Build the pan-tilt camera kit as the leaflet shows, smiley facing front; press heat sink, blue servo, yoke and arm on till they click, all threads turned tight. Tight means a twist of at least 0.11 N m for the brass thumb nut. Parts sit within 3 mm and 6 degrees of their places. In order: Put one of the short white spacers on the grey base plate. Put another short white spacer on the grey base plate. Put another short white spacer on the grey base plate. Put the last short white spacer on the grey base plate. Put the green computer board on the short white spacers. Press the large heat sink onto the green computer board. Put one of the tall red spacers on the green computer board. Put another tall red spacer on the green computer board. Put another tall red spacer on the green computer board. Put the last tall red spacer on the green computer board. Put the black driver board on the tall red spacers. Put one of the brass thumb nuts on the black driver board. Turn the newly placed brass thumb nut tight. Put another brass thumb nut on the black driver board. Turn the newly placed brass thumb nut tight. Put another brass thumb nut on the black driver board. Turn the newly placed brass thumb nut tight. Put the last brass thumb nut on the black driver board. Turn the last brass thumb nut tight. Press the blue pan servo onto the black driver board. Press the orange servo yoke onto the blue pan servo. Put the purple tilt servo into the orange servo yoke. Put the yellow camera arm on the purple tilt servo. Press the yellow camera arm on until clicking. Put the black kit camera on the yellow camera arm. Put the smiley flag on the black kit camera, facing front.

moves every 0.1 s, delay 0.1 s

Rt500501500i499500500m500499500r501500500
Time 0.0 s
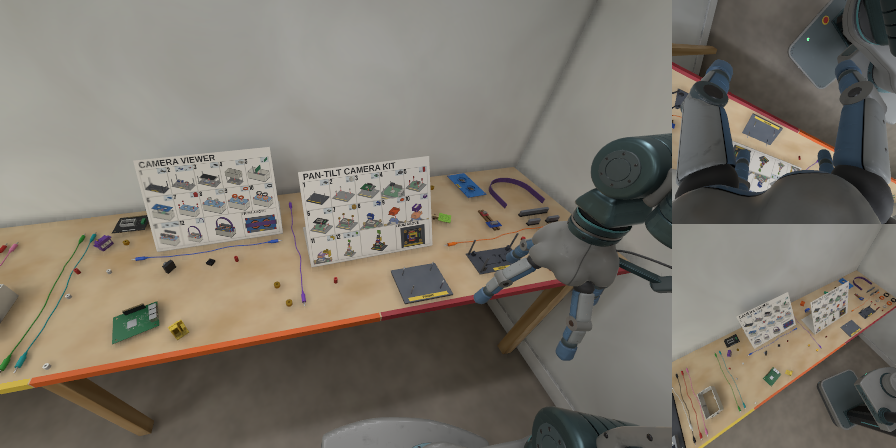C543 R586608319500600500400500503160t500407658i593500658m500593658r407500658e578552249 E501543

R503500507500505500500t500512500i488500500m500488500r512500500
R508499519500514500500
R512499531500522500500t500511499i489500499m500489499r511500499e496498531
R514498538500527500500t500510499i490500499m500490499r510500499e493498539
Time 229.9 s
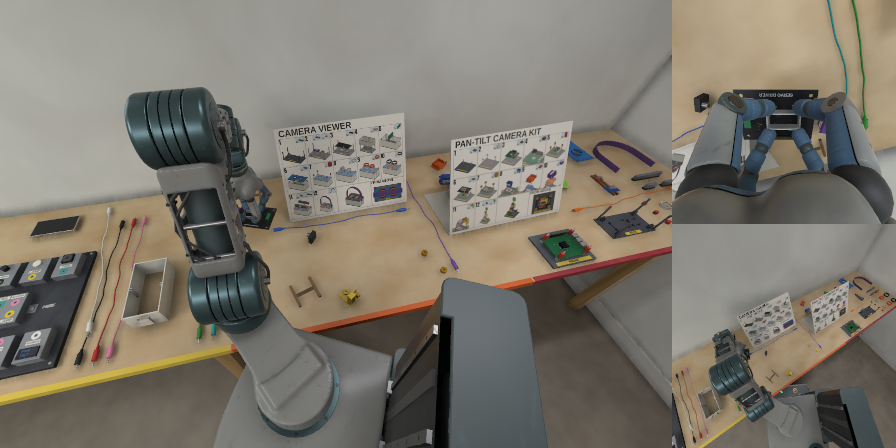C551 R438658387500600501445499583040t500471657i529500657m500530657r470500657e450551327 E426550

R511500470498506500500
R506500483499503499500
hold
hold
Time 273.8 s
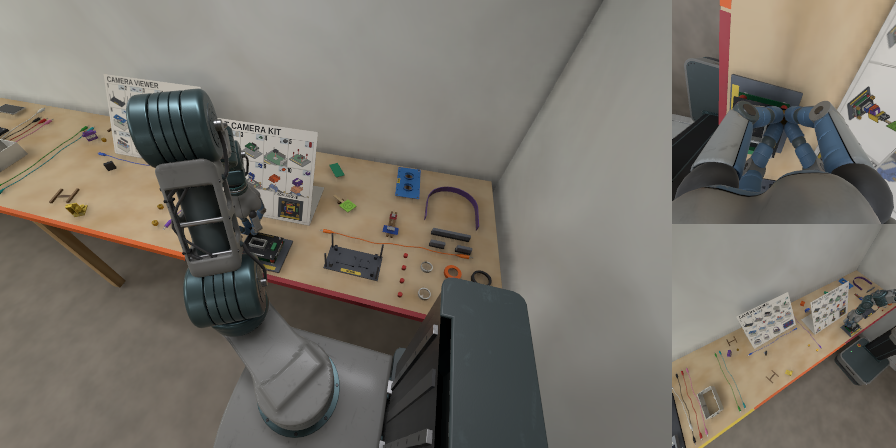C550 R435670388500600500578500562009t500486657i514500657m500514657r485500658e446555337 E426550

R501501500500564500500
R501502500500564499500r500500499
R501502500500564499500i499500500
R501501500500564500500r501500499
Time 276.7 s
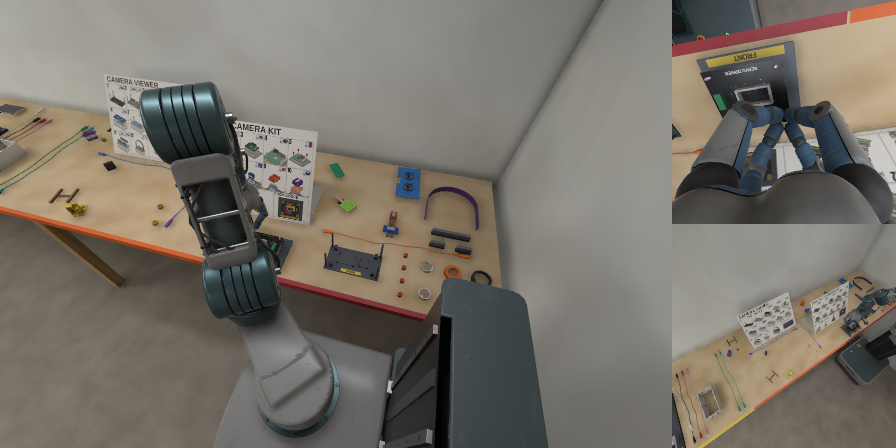C551 R435669388500600500455500589010t500486657i514500657m500514657r486500657e450553338 E426550

R500500500500438500500
R500500500500438500500
R500499500500438500500
R500499500500438500500
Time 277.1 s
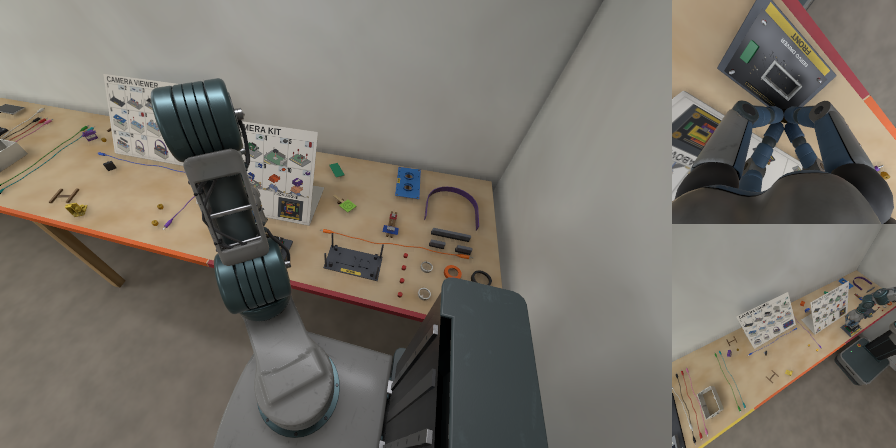C551 R435668388500600500400500510010t500486657i514500657m500514657r486500657e454553339 E426550

R500500500500438500500
R500500500500438500500
R500500500500438500500
R500500500500438500500
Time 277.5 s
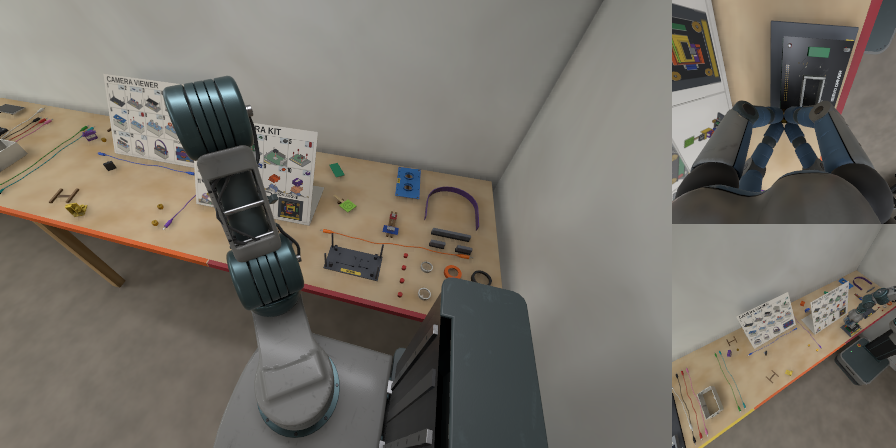C551 R435668388500600500423500436010t500486657i514500657m500514657r486500657e457553340 E426550

R500500500500438501500
R500500500500440501500
R500503500500458500500
R500507499500483500500
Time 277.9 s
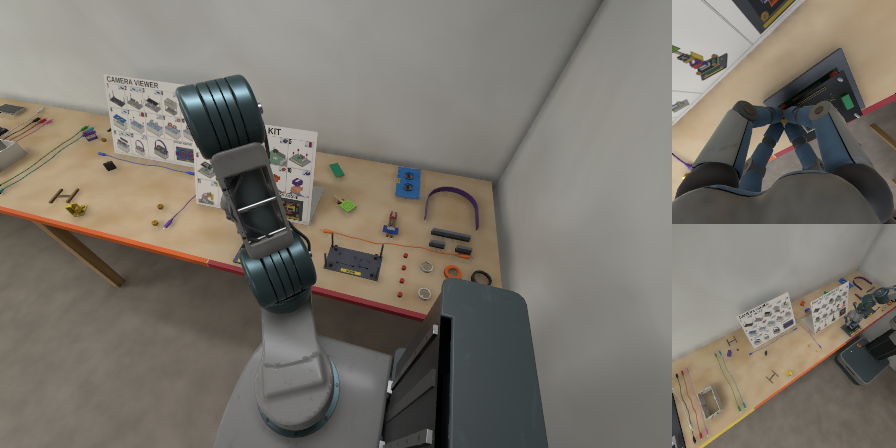C551 R435669388500600500502500400010t500486657i514500657m500514657r486500657e460554342 E426550

R500506499500516500500
R500503500500544500500r499500500
R500502500500560499500
R501502500499564499500t500501500
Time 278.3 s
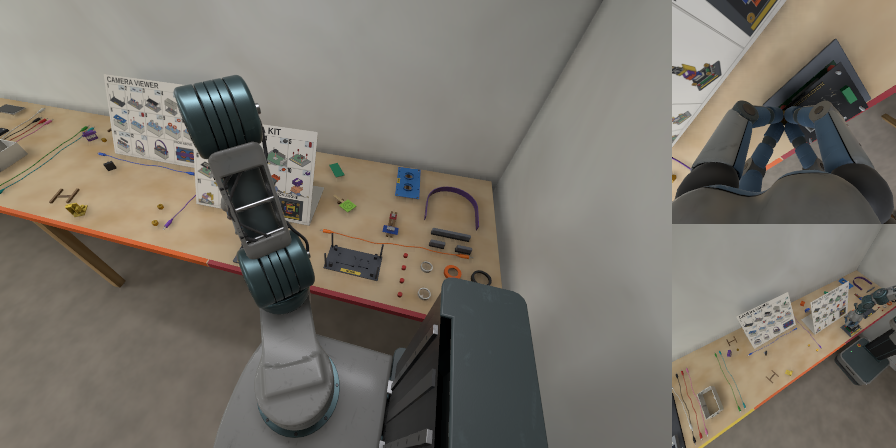C550 R435670388500600500457500410010t500485657i514500657m500514657r487500657e458554342 E426550

R501502500500564500500r498500501
R501502501500564500500i498500499m500497499r501500500
R500502500500564499500t500504498i493500496m500492496r506500497
R500502500499563499500i492500496
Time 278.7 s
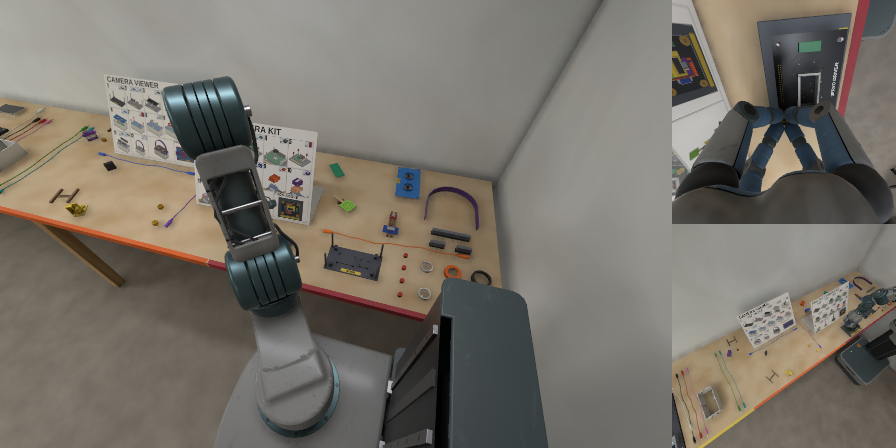C550 R435670388500600500402500478008t500486657i514500657m500513657r488500656e455554341 E426550

R501502500499563499500t500504498i493500497
R501502500500564500500r505500498
R501502500500564499500i494500497m500493497r506500497
R501502500500564499500t500504498i493500497m500492497r507500497
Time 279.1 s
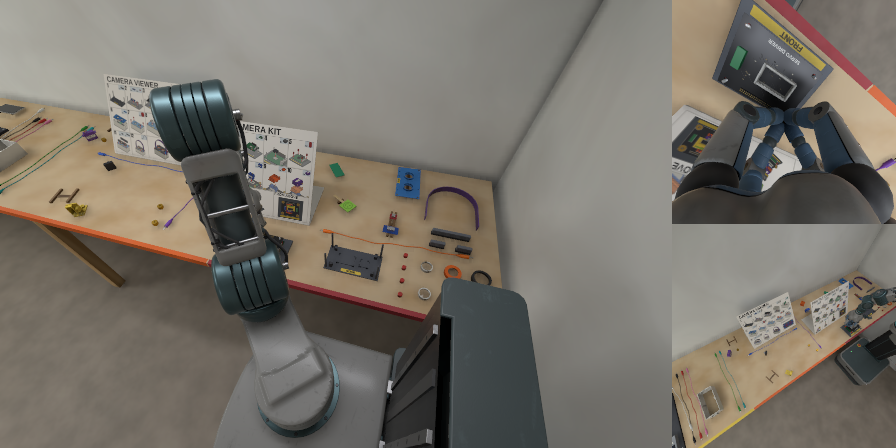C550 R435670388500600500422500563005t500488656i511500656m500512656r489500656e452554340 E426550

R501502500500564500500t500505497i492500496m500491496r508500496
R501502500500564500500
R501502500499564500500t500504498m500492496r507500497
R501502500499564499500
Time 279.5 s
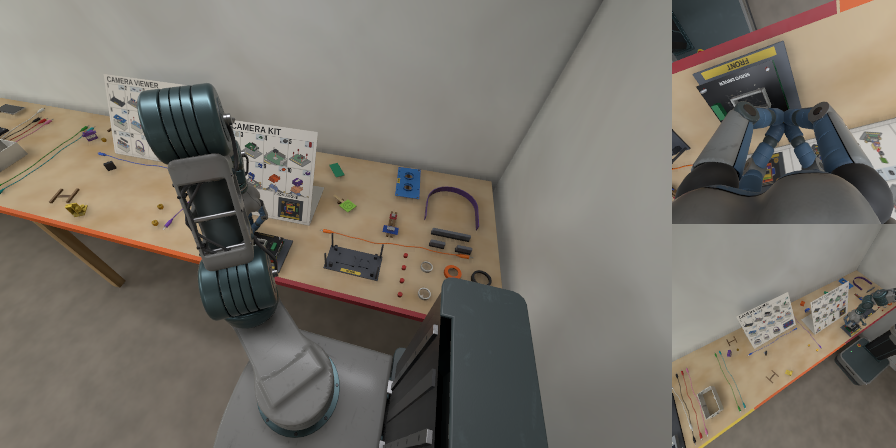C550 R435670388499600500501500600004t500488656i511500655m500511656r490500655e449554338 E426550

R501502500500563499500
R501502500500563499500
R501502500500564500500i494500497m500493496r506500497
R501502500500564500500
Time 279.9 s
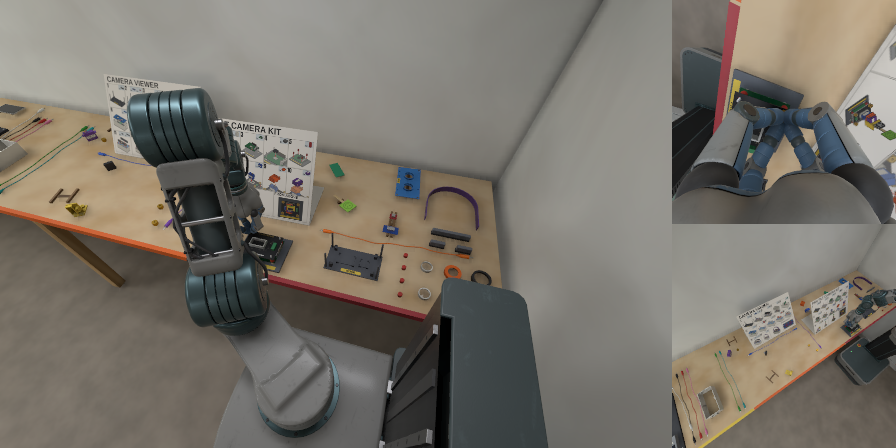C550 R435670388500600500579501561004t500488656i510500655m500511656r490500656e446555337 E426550

R501502500500564499500
R501502500500564499500t500503499
R501502500500564500500
R501502500500563500500
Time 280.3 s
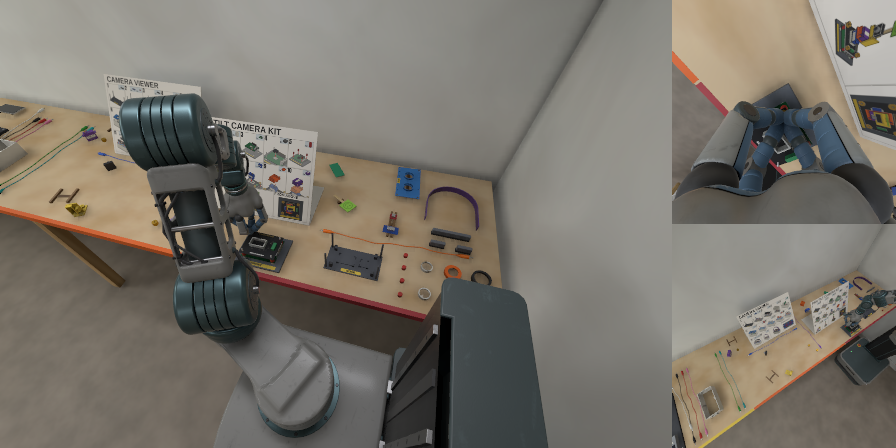C550 R435670388499600500597500476004t500488656i510500655m500511656r490500656e444556336 E426550

R501502500500563499500m500494497r505500497
R501502500500562499500i496500498r504500498
R501499500500544499500t500502499m500495498
R501495500500520500500
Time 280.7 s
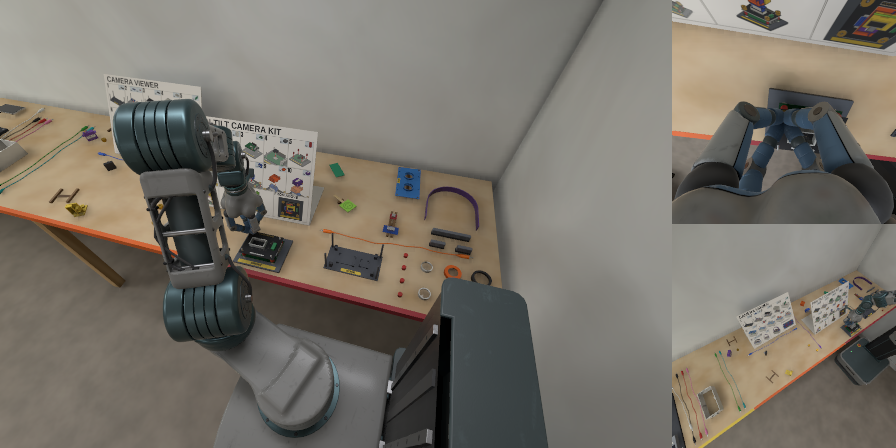C550 R435670388500600500555500417004t500488656i511500655m500511656r490500656e443557334 E426550

Ri496500498r504500498
R500497500500501500500t500498501i503500502m500503501r497500502
hold
Rm500502501
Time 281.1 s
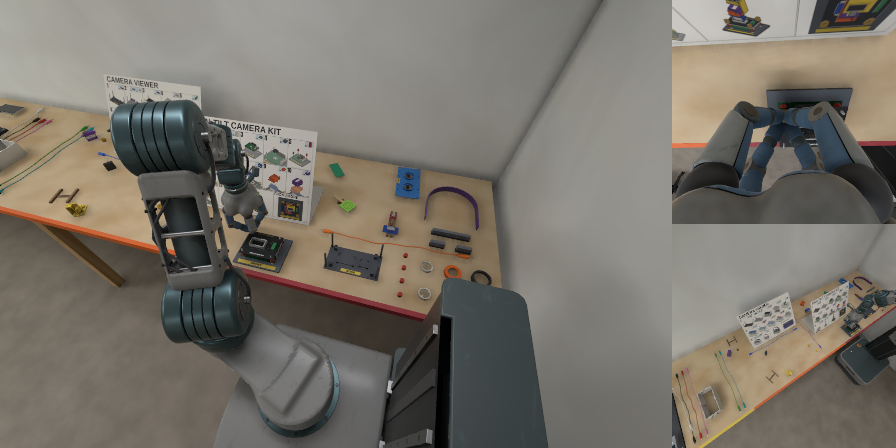C551 R435668388500600500547500412008t500486657i513500657m500514657r488500657e443556333 E426550

hold
R500500500500491500500r499500500
R500501500500468500500
R500501500500448500500
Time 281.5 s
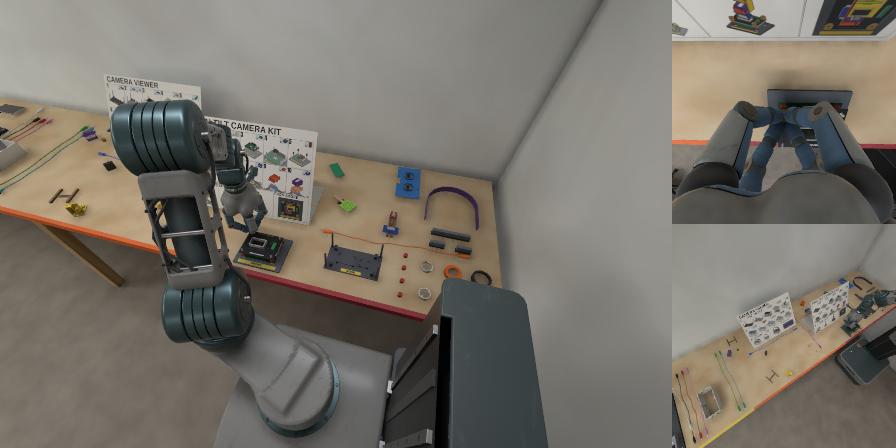C551 R435668388500600500556500417009t500486657i513500657m500514658r486500658e443556333 E426550

R500500500500439500500
R500500500500438501500e507496505
R501500500500438501500
R501500501500438500500
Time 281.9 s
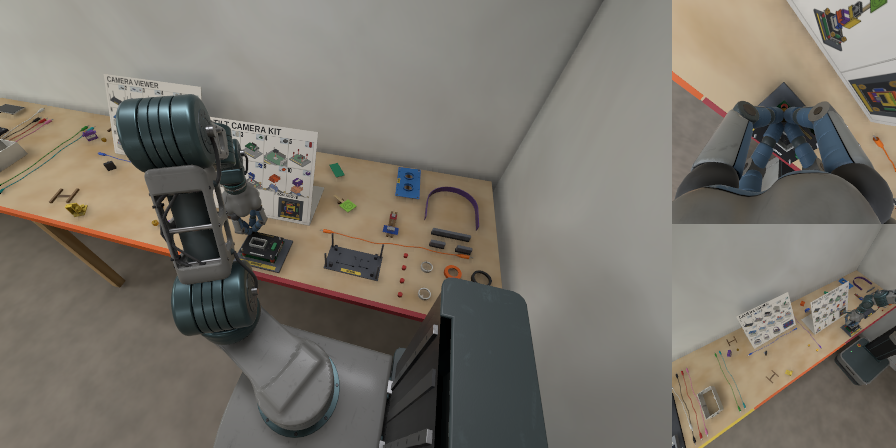C551 R435669388500600500600500500009t500486657i513500657m500514658r486500657e445555335 E426550

R500500500500437500500
R499500500500437500500
R501500500500438501500
R500500500500438501500
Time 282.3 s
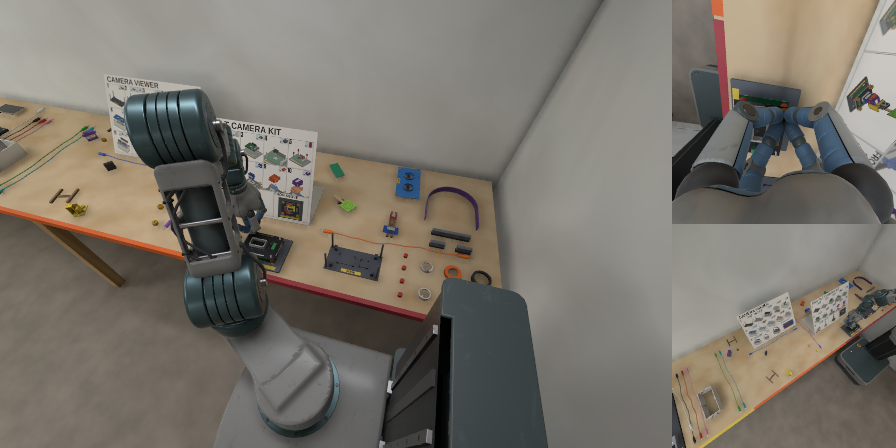C551 R435669388500600500562500579009t500486657i513500657m500514658r486500657e447554336 E426550

R500500500500438500500
R500500500500438500500
R500500500500438500500
R500500500500438500500
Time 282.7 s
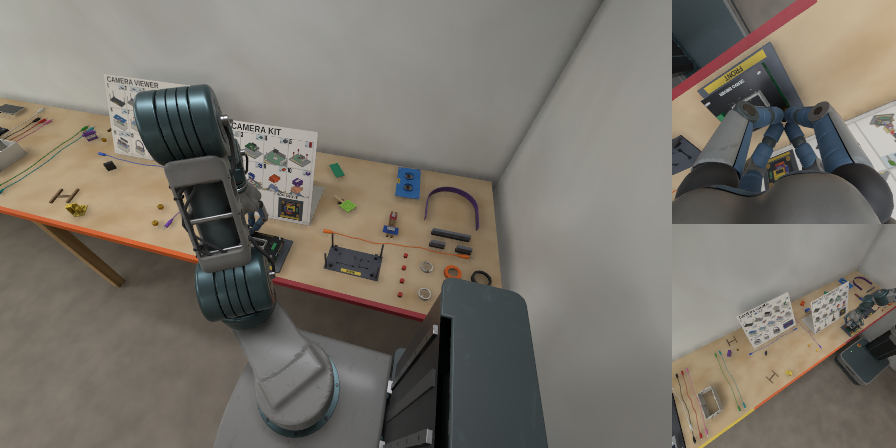C551 R435669388500600500477500597009t500486657i513500657m500514658r486500657e449554338 E426550

R500500500500438500500
R500500500500438500500
R500500500500438500500
R500500500500438500500
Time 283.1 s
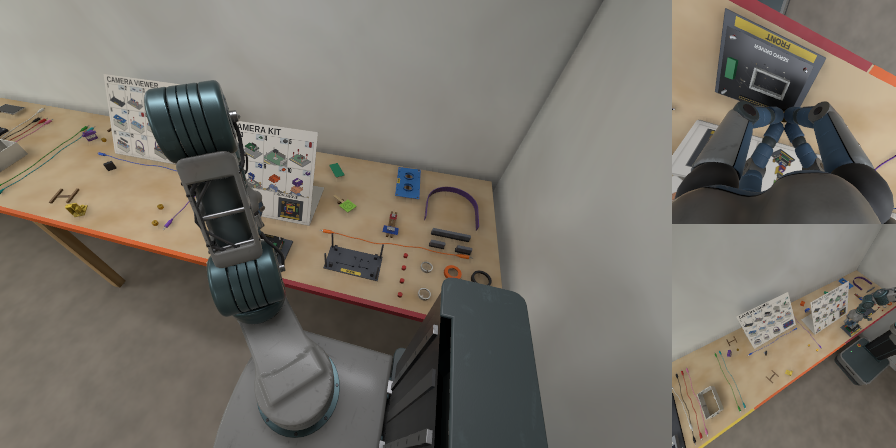C551 R435669388500600500409500542009t500486657i513500657m500514658r486500657e452553339 E426550

R500499500500438500500
R500499500500438500500
R500500500500438500500
R500500500500438500500
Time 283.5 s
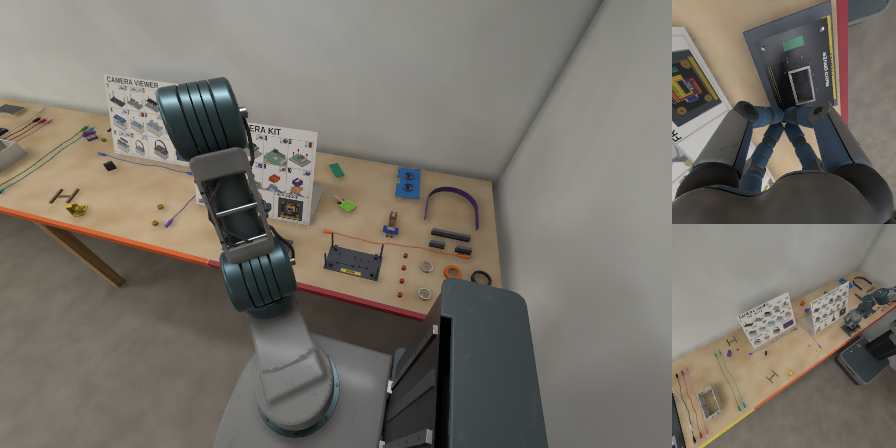C551 R435669388500600500406500466009t500486657i513500657m500514658r486500657e455553340 E426550

R500500500500438500500
R500500500500438500500
R500500500500438501500
R500501500500447501500
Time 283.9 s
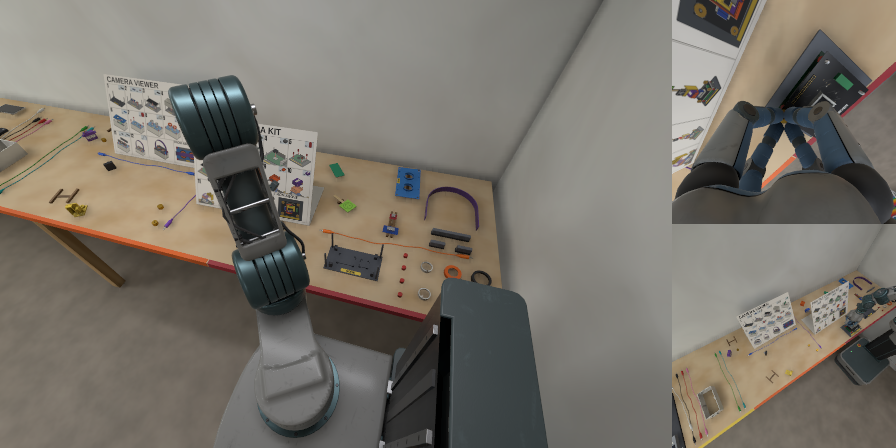C551 R435669388500600500469500405009t500486657i513500657m500514658r486500657e458553341 E426550

R500505500500470500500
R500507499500499500500
R500505500500531500500
R501502500500553500500
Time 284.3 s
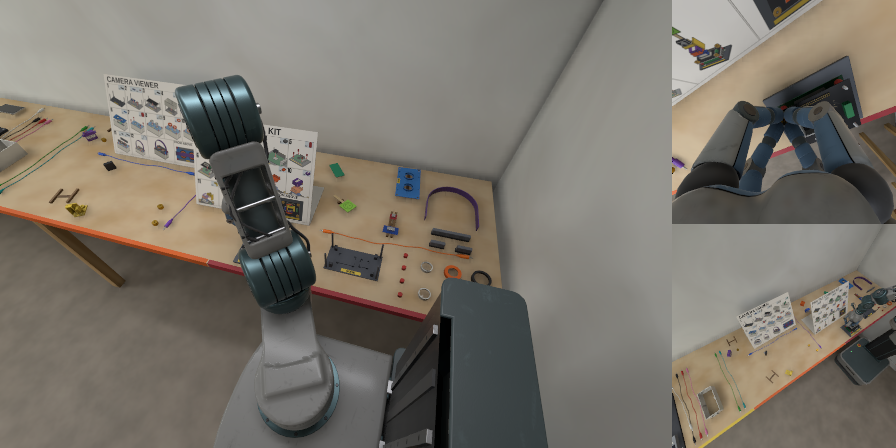C550 R435670388499600500488500401009t500486657i514500657m500514657r487500657e459554343 E426550

R500502500499562499500
R500502500499564499500i501500500
R500502500500564499500t500500501r499500501
R500502500500564499500
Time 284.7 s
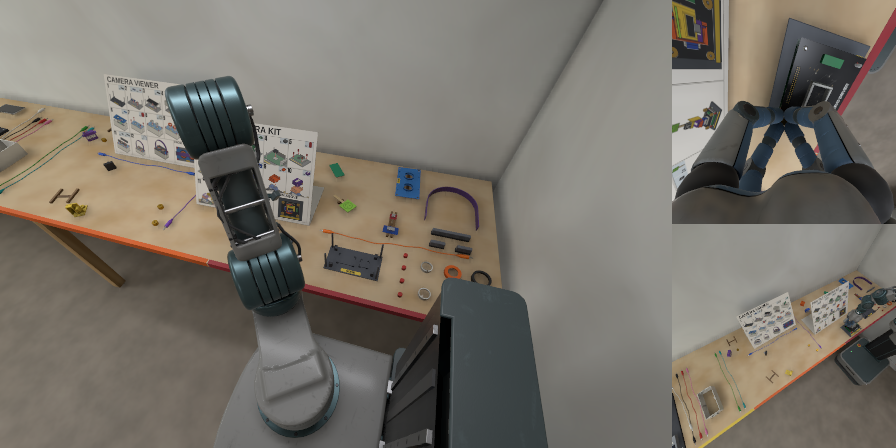C550 R435670388500600500415500447009t500486657i514500657m500514658r487500657e455554342 E426550

R500502500500564500500
R501502500500564500500
R501502500500563499500t500499500r498500501
R501502500499563499500
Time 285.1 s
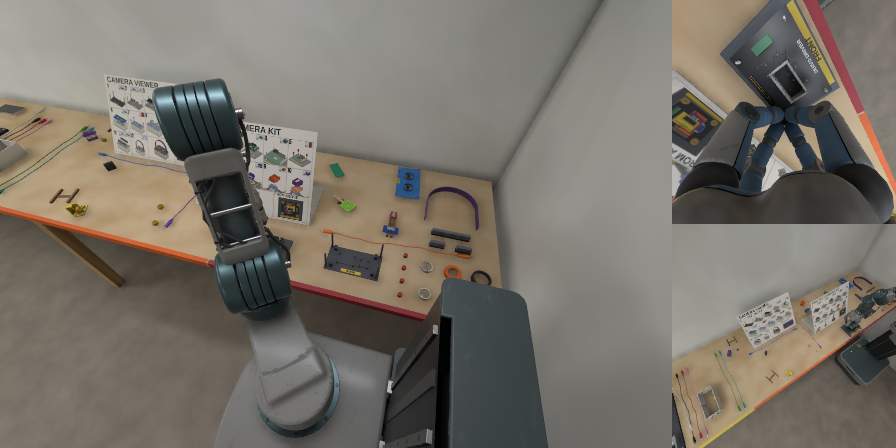C550 R435670388500600500406500533009t500486658i515500657m500514658r487500657e452554340 E426550

R501502500499564500500
R501502500500564500500r498500501
R501502500500564499500i499500500
R501502500500564499500
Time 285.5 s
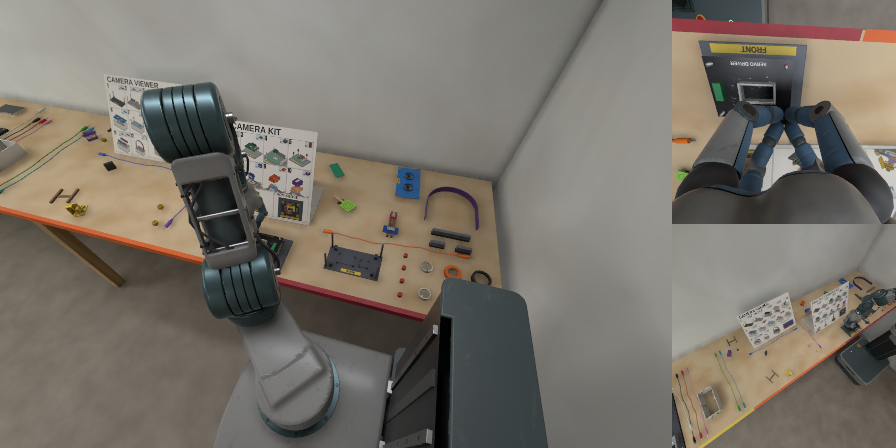C550 R435670388500600500468500595010t500485658i515500658m500514658r486500657e449554339 E426550

R501502500500564500500t500501499r498500501
R501502500500563500500
R501502500499563500500r498500501
R501502500499564499500
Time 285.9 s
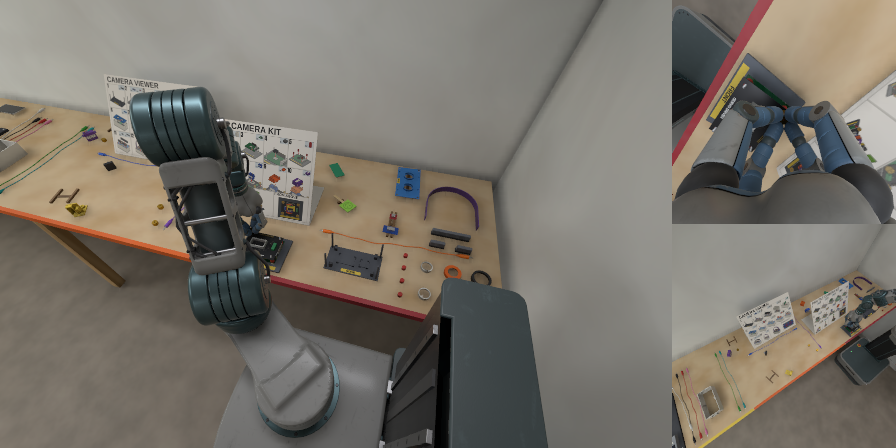C550 R435670388500600500544500590010t500485657i515500658m500514658r486500658e447555338 E426550

R501502500500564499500
R501502500500564499500i499500500r499500500
R501501500500564500500
R501502500500564500500i499500500
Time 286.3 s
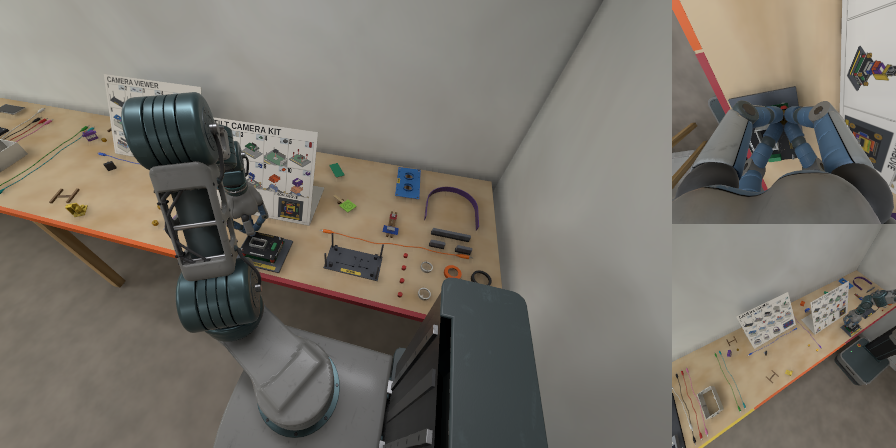C551 R435670388500600500600500510010t500485657i514500658m500514658r485500658e444556336 E426550

R501502500500563499500
R501501500500563499500t500502500r501500500
R501502499500564500500
R501500499500555500500
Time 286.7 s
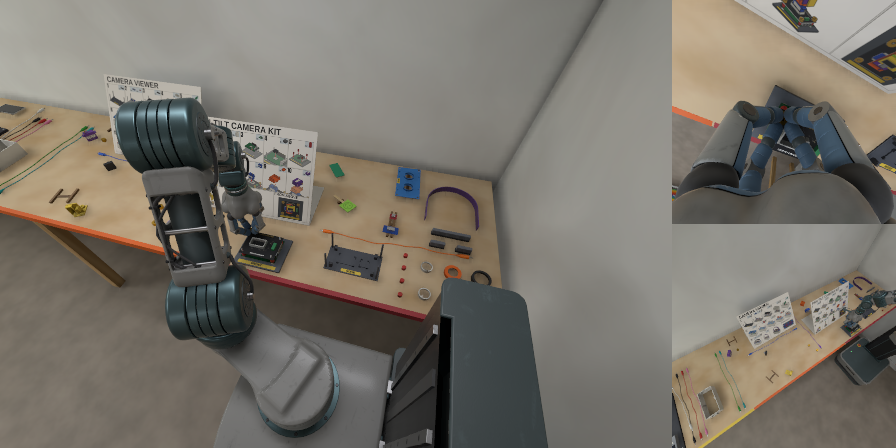C551 R435670388500600500577500437009t500486657i514500658m500514658r484500658e443557335 E426550

R501495500500531499500
R500492500500511499500i499500499r502500499
R500494500500502500500
Rt500499500i501500500
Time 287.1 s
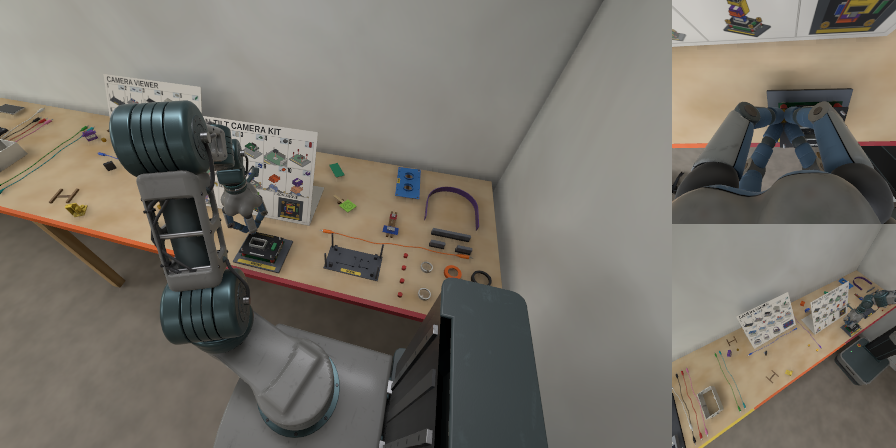C550 R435668388500600500547500412008t500487657i513500657m500514658r486500658e442557333 E426550

Ri501500500
hold
R500500499500499500500t500503500i497500500m500496500r503500500
R500500500500480500500t500505500i496500500m500495500r505500500
R500500500500456500500t500505500i495500500m500495500e505496504
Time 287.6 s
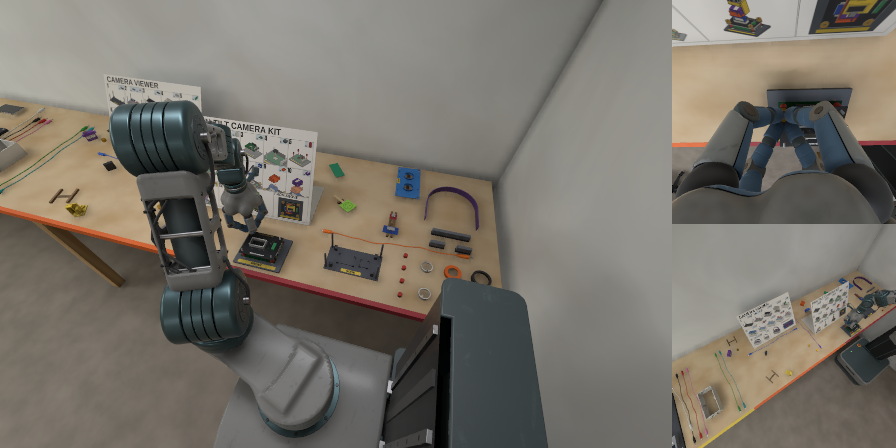C551 R435668388500600500550500414006t500487658i513500657m500513658r487500657e442556333 E426550

R500500500500442500500t500506500i495500500m500494500r505500500
R501499500500438500500i494500499m500494499r507500499
R500499500500437501500t500505498i495500498m500494497r506500498
R499500500500438501500t500507496i491500495m500490495r509500495
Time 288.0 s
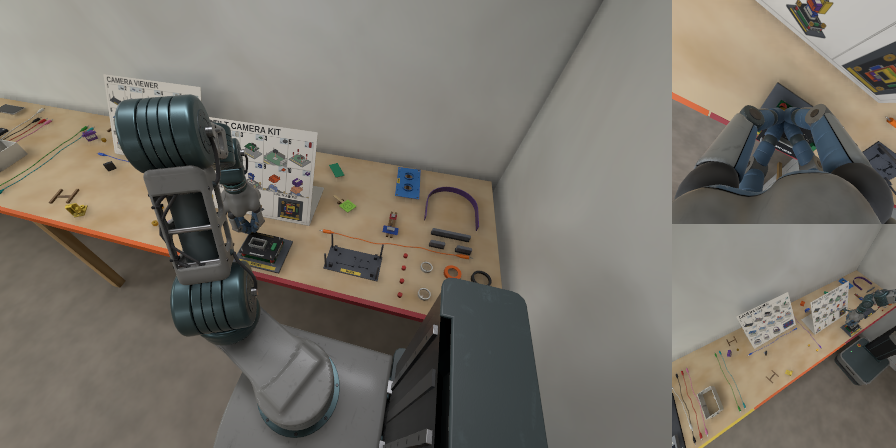C551 R435668388500600500598500478002t500490660i512500659m500511660r488500660e445555335 E426550

R500501500500438500500t500508496i491500495r509500495
R500500500500438500500t500507497i491500496
R500500500500438500500t500507497r509500496
R501500500500438501500i492500496r508500496
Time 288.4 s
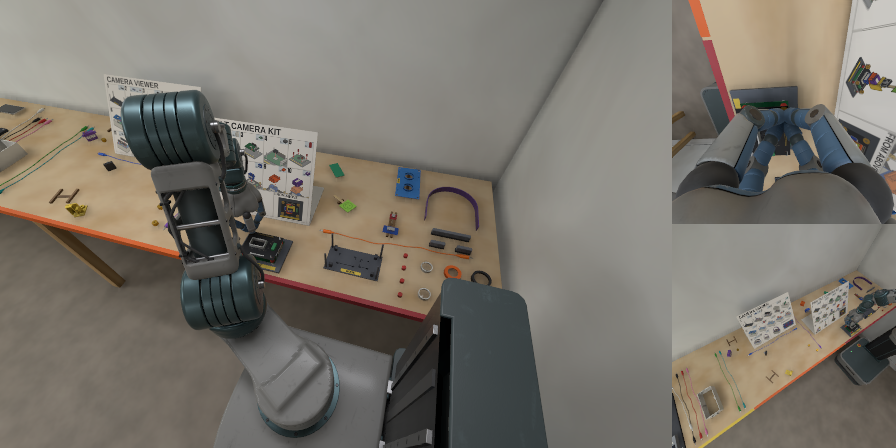C551 R435668388500600500584500554001t500490659i511500659m500510659r489500659e446554335 E426550

R500500500500438501500t500506497
R500500500500438500500m500491496
R500500500500438500500
R500500500500438500500
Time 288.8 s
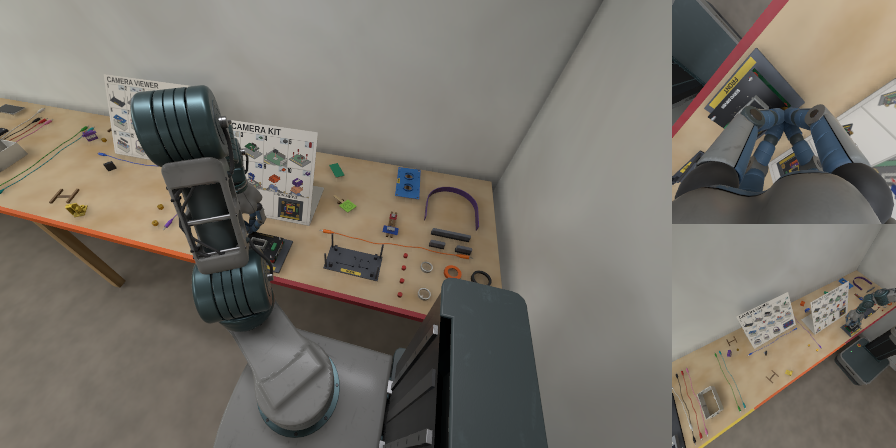C551 R435668388500600500499500600001t500490659i511500659m500510659r489500659e449554337 E426550

R500500500500438500500
R500500500500437500500i493500496
R500500500500437500500t500505497m500492496r507500496
R500499500500438500500
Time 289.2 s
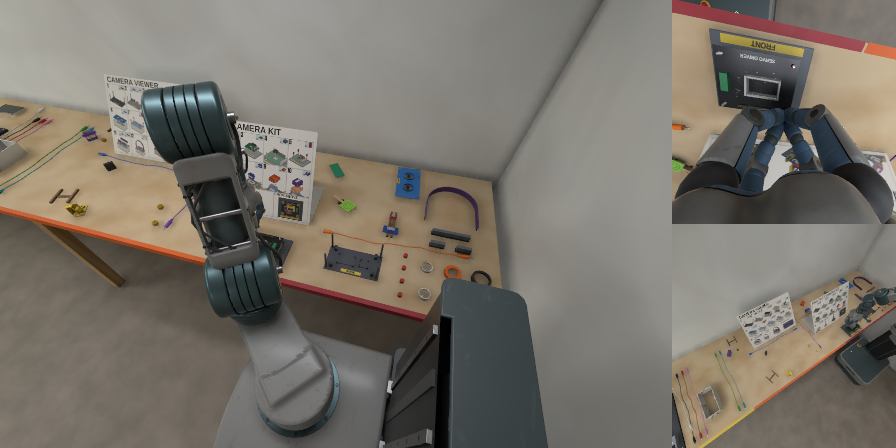C551 R435668388500600500421500561001t500490659i511500659m500510659r489500659e452553338 E426550

R500499500500438500500
R500500500500438500500t500505497
R500500500500438500500
R500500500500438500500
